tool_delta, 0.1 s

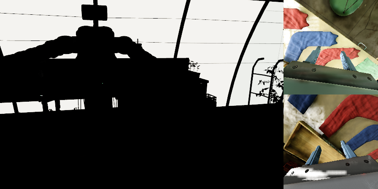R -447 324 950, 0 100 0, 33 0 94, 65. L -202 330 1289, 0 100 0, 84 0 54, 65. Base. Camera 1282, 0 23 97, 100 -1 0

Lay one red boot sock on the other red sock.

R508497510500500488498 L514469510500500496498 B500500500
